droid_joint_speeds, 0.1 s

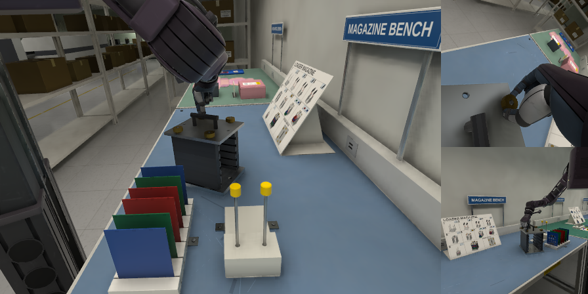R joints 34 34 -69 103 55 -51 -20, 379 2 181, 0 0 -100, 22 97 0, 10, tips 11 23 104, 13 56 105, 5 36 55, -8 34 50, -18 34 44. Torso joints 929. Base. Camera 78 -677 415, 43 80 -43, 87 -49 -6

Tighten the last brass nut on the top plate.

[-0.09, 0.00, 0.06, 0.06, -0.21, 0.01, 0.27, 1.00, 0.000, 0.000, 0.000, 0.000, 0.000, 0.000, -0.001, 0.010, -0.007, 0.000, 0.010, -0.007, 0.000, 0.000, 0.000, 0.000, 0.000, 0.000, 0.00]
